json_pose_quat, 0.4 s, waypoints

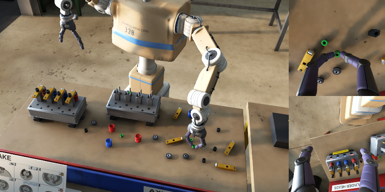R 325 -305 299, 0 0 -100, 0 100 0, 126, tips 0 -74 146, 0 74 147. L 442 496 22, 0 0 -100, 14 99 0, 12, tips 0 16 144, 0 -13 143. Base. Camera 1304 674 1142, -65 -34 -68, -47 88 1
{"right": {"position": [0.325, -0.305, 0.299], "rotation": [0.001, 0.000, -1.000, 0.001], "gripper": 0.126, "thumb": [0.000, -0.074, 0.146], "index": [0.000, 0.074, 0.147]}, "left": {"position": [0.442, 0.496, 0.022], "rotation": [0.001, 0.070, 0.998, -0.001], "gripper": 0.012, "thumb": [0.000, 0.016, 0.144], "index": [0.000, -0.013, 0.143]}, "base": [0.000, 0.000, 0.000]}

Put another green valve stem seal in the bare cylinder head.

{"right": {"position": [0.324, -0.305, 0.299], "rotation": [0.002, 0.000, -1.000, 0.000]}, "left": {"position": [0.440, 0.491, 0.029], "rotation": [0.000, 0.070, 0.998, -0.001], "gripper": 0.000, "thumb": [0.000, 0.011, 0.143], "index": [0.000, -0.007, 0.142]}}
